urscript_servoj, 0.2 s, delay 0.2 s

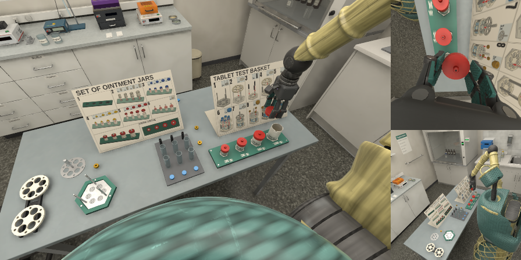R joints 160 35 -22 122 -45 -32 -67, 522 -530 1062, 0 0 -100, 96 -29 0, 56. Torso joints 759. Base. Head -20 51. Camera 121 -27 1602, 59 -21 -78, -34 -94 0
servoj([2.7934, 0.6166, -0.3769, 2.1374, -0.7933, -0.5539, -1.1688])
rq_move(127)
set_torso([0.759])
set_base([0.000, 0.000, 0.0000])
set_head([-0.3427, 0.8954])

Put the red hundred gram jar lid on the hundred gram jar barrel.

servoj([2.7453, 0.6726, -0.4214, 2.1729, -0.9494, -0.4705, -1.2821])
rq_move(149)
